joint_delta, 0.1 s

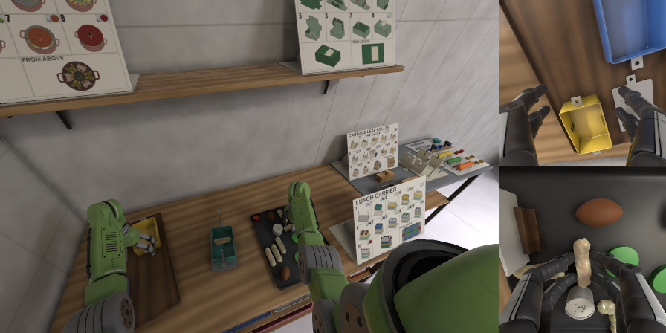R joints 23 11 39 38 147 106 -58, 533 -385 873, 0 0 -100, -100 -3 0, 19, tips 18 -17 147, 18 18 147, -18 18 147, -18 -17 147. L joints 10 18 37 44 138 122 29, 591 286 951, 0 0 -100, 16 99 0, 106, tips 18 62 147, 18 -61 147, -18 -61 147, -18 61 147. Torso joints 835. Base. Camera 115 -28 1691, 72 -25 -65, -32 -95 0

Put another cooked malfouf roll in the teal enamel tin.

R500500500500500500500484t500504499i500492497m500493498r500507497 L500500500500500500500499i500500500m500500500r500500500 B500500500
